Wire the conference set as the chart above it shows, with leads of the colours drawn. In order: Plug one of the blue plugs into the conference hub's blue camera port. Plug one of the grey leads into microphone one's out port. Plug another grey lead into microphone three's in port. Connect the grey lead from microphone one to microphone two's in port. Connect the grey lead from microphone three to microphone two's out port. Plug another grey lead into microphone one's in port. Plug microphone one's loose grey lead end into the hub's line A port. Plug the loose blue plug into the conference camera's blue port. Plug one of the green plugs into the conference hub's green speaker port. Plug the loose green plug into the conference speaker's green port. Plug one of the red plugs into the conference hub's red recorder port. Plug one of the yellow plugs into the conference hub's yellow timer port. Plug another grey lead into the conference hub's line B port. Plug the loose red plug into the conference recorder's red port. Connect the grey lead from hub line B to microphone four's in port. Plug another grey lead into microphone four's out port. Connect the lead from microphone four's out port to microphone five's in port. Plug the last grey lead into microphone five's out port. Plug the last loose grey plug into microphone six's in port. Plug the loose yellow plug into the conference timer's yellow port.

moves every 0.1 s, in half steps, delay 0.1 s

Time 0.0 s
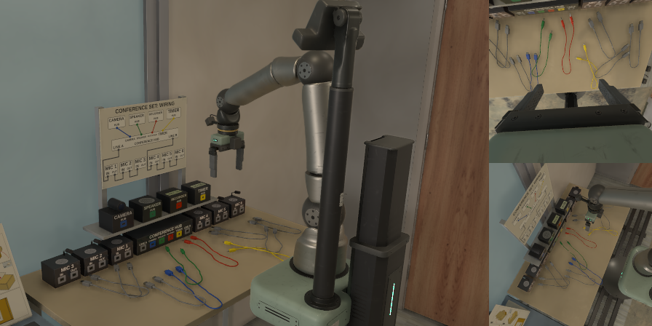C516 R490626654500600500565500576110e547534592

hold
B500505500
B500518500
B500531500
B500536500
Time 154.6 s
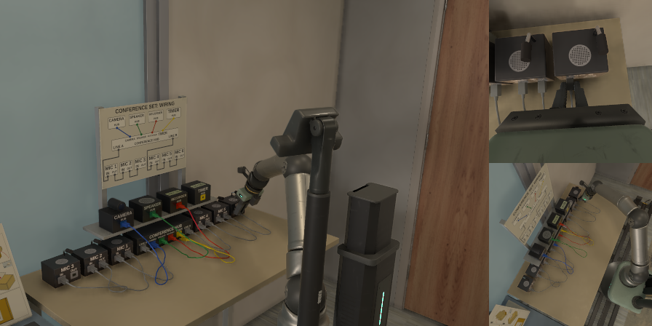C516 R500693738462587533565499576014e545614636

hold
R500500500500500500500
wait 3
R501500499500500500510
R501500499500500500509
hold
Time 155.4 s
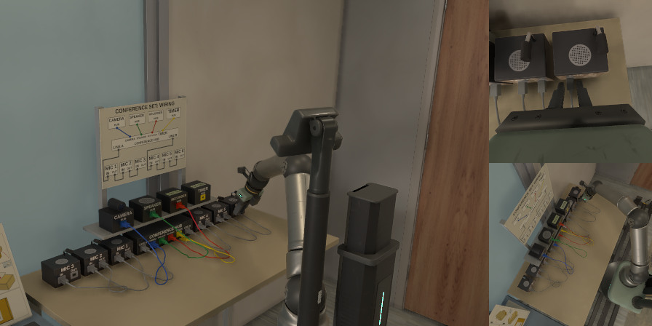C516 R500693738463587533565499576024e545614635

hold
R500498500
R504482484
R509462462499496501500
R500462434502486504500
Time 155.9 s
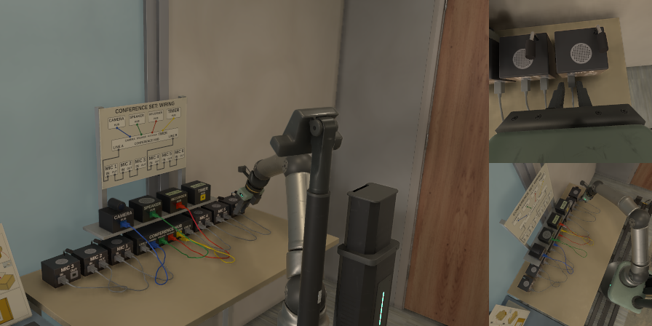C516 R501691735462587533565500576023e546613634

R482478411503474508500
R468488400503466511500
R461492399503464511500
R452496402503462511500
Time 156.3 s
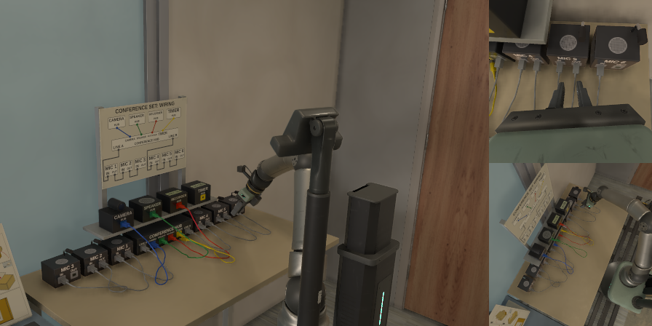C516 R496686716451583526548501587023e551604622

R442498407503462511500
R436502411503464511500
R431502415503464511500
R431504418503466508500
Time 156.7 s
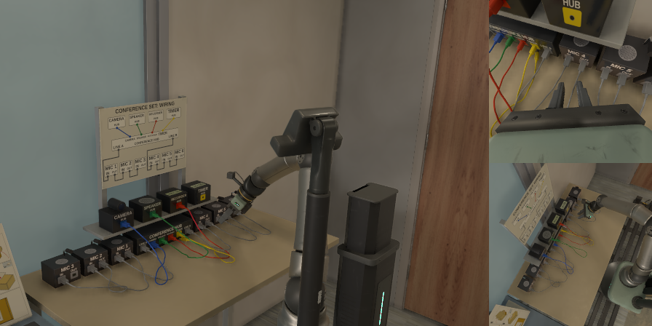C516 R483686695438578513522501597023e554600615

R430506420503472508500
R435510429502482507500
R445516448
R465512470
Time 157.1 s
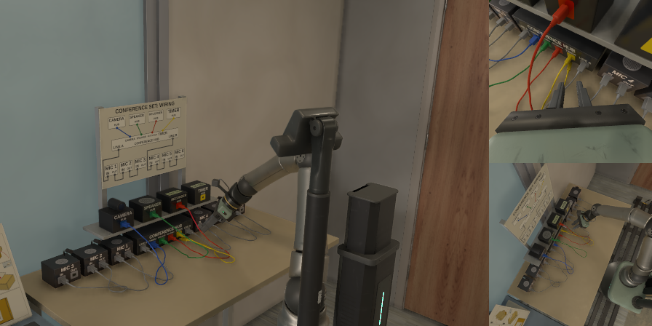C516 R468687679433574504505500600023e553599613

R487504490
hold
hold
R489520503500500500489
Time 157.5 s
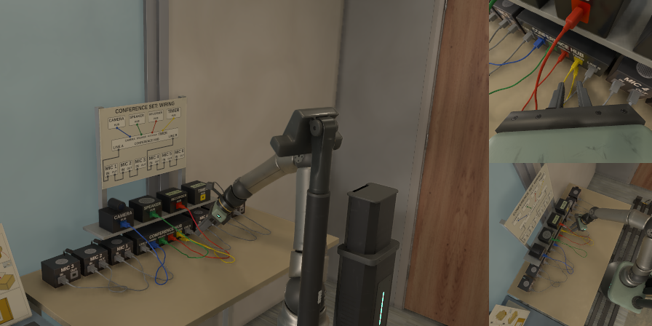C516 R465689677433574503505500600023e552599613

R477538503
R482542502
R493534502
R499522501
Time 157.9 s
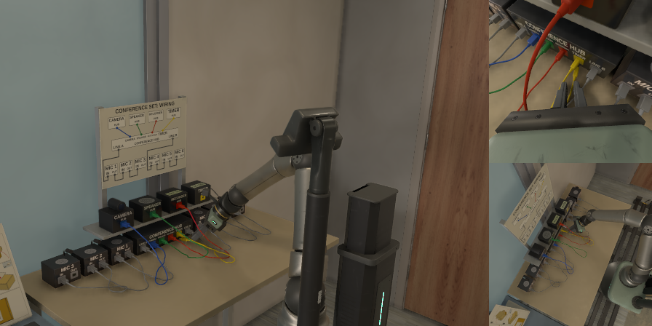C516 R462696678433574503505500600012e551602618

hold
hold
hold
R500500500499500499488
hold
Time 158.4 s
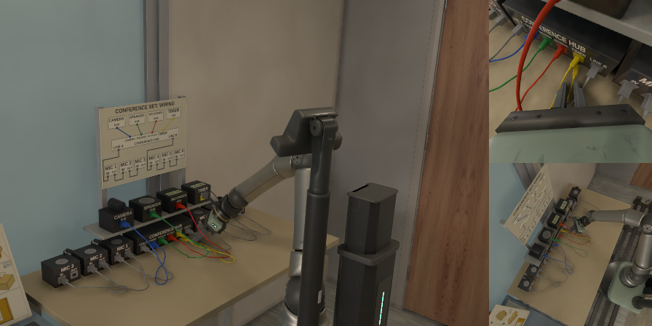C516 R461697678433574503505500600012e551603620

R500502500
hold
R508500497
R522500491
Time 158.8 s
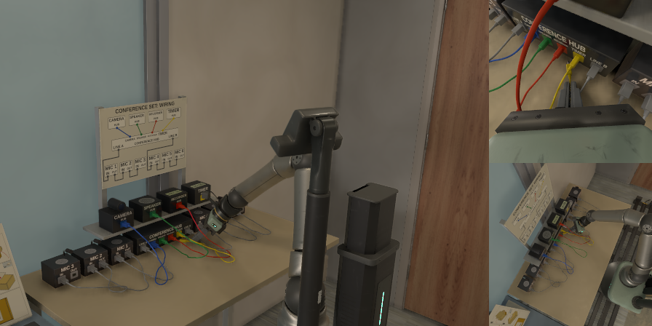C516 R462698677433574503505500600001e551603620

R538498486500504497500
R551498485498510490500
R552500483500512486500
R545502488500512486500
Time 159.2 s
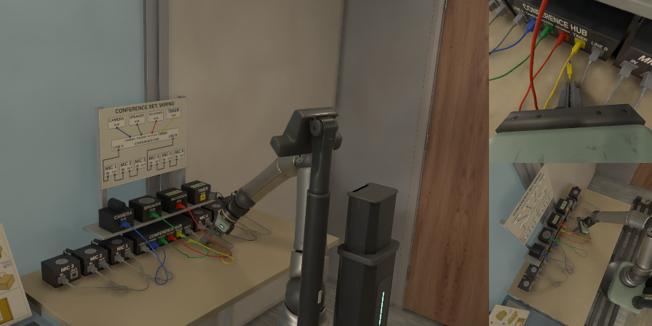C516 R471697674437577506510500600001e553600614

R531502494498510490500
R514500497
hold
hold
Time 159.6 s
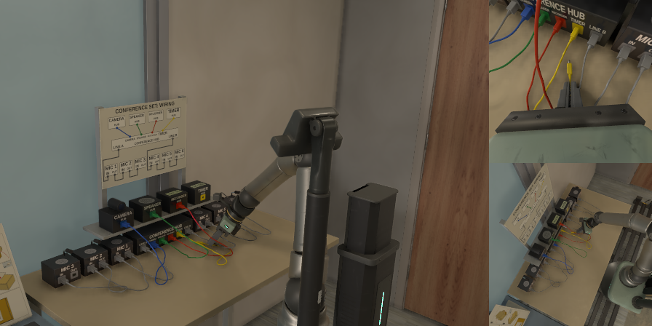C516 R476698673442581509515500599001e551596607

hold
hold
R500500500500500500519
hold
hold
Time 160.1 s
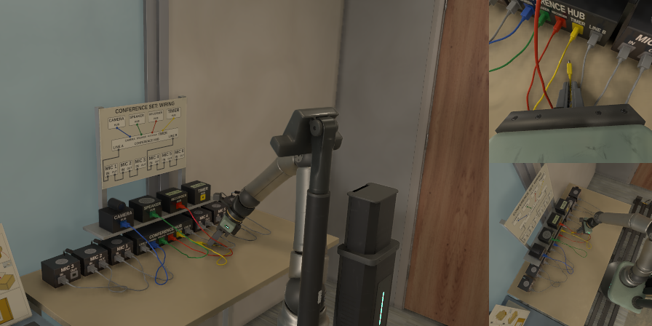C516 R476698673442581509515500599018e551596607

hold
hold
R493500502
R484498502
R484498502
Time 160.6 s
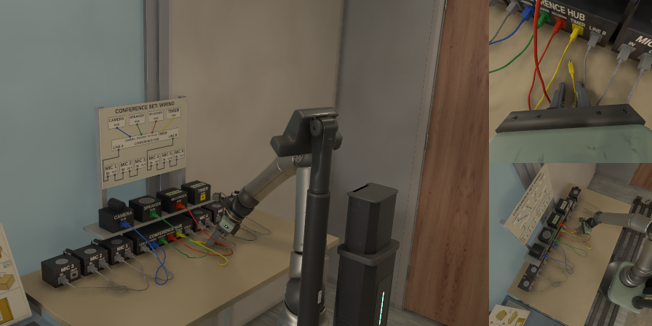C516 R475698673442581509515500599020e551597608

hold
R497500500
hold
hold
R483500506501496501500
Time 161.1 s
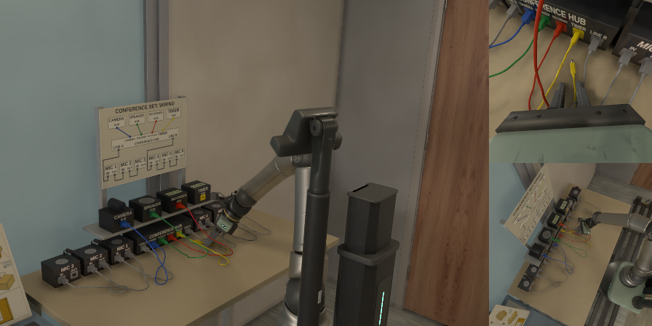C516 R474697673442581509515500599020e550597608

R466500512502492504500
R461500515500490506500
R465500511499492504500
R478500506500496503500
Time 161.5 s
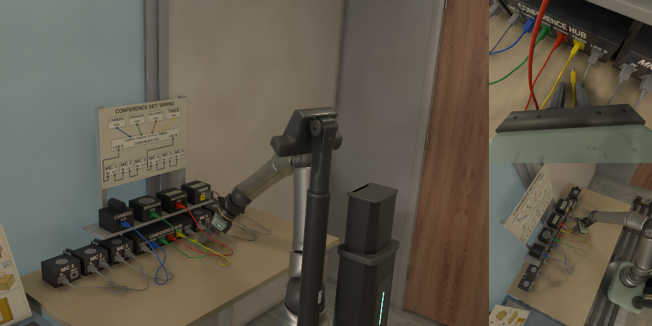C516 R467697676439579506509500600020e550599613

hold
hold
hold
R489502506500498503497
R478500512500496506500
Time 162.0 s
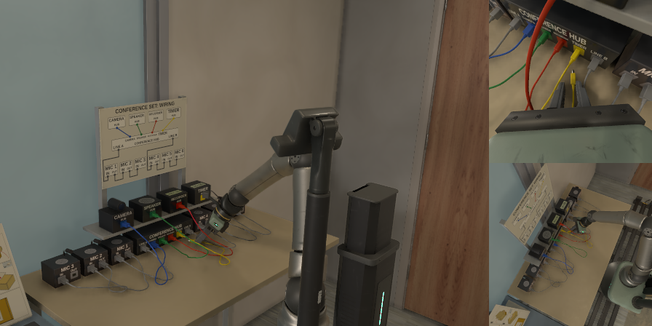C516 R465697676438579505508500600020e549600616

R482502508
R493502502500498503500
hold
hold
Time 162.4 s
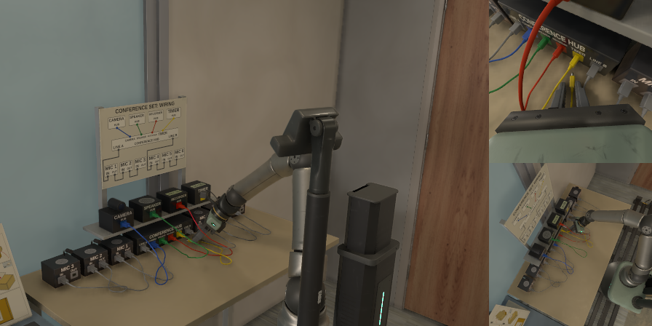C516 R462697678436577504506500600017e549602619

hold
hold
R499500501500500500483
hold
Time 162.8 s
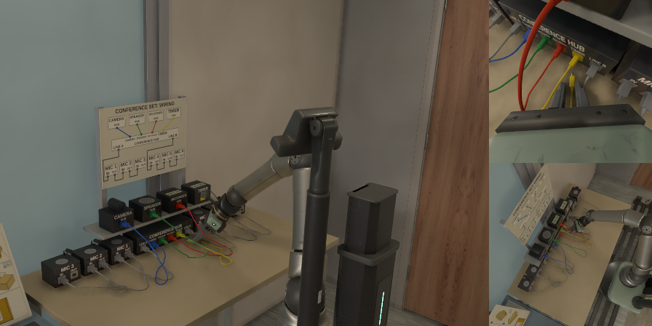C516 R462697678436577504506500600017e549602619

hold
hold
R514498500
R538490500
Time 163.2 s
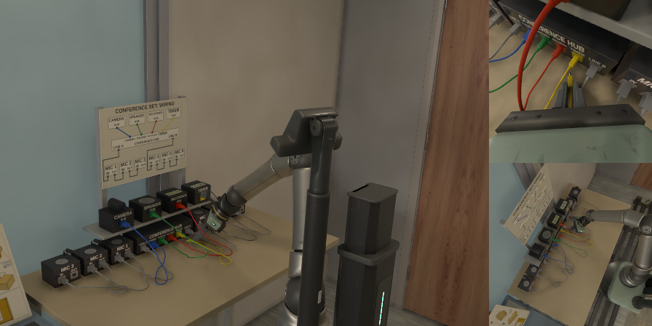C516 R462697678436577504506500600009e549602619

R554474504500504500500
R554454513500510500500
R546440519500518500500
R535440525500528500500
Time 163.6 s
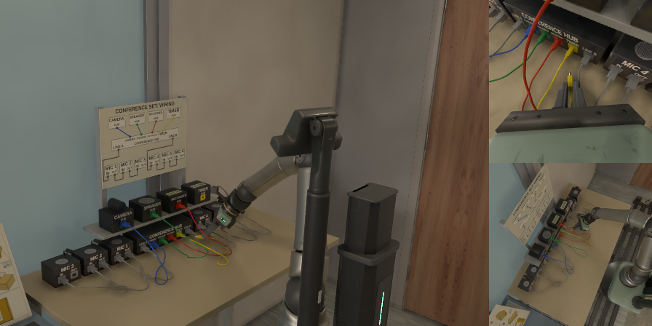C516 R472691679436576506510500600009e553599612

R525444526500532500500
R519444529500534500500
R516444532500534500500
R515444534500534500500
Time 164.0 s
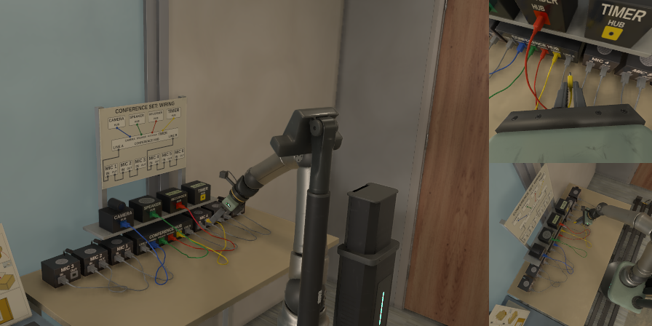C516 R478678685439576521533500594009e550594600

R507448537500532500500
R495454543500532500500
R483472544500530500500
R467490540500524500500
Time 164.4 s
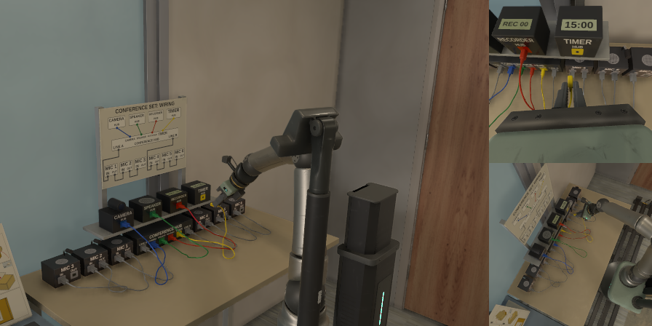C516 R480667693446577535555500583009e547592595

R468500531500514500500
R485500513
hold
hold
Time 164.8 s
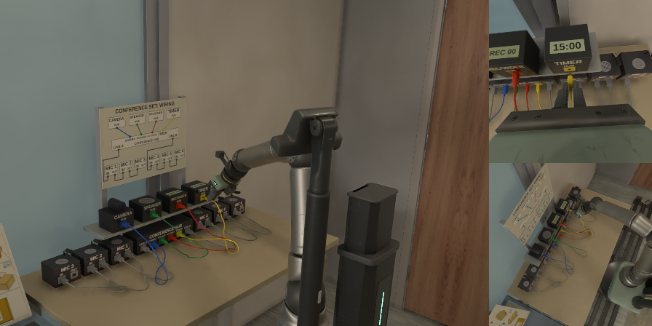C516 R474666700451577541565500576009e545594600

hold
hold
R497500503500502500500
R493500507
R489500509
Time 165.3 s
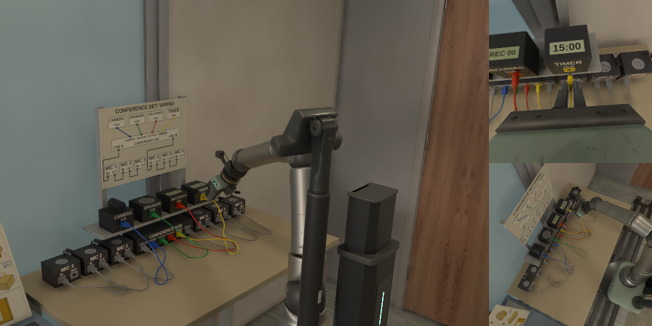C516 R474665700451577542565500576009e545594600

R489500509
R490500507
R489500509
hold
